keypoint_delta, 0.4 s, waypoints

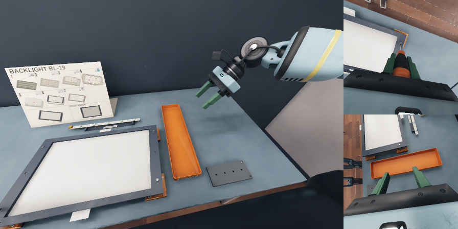R 119 274 359, -63 77 -11, -18 -1 98, 62. L -509 288 45, -1 100 1, -97 0 -25, 29. Base. Head -10 45. Camera 489, 0 70 71, 100 0 0

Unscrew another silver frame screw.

R500501500 L500508500528499509473499488 B500500500
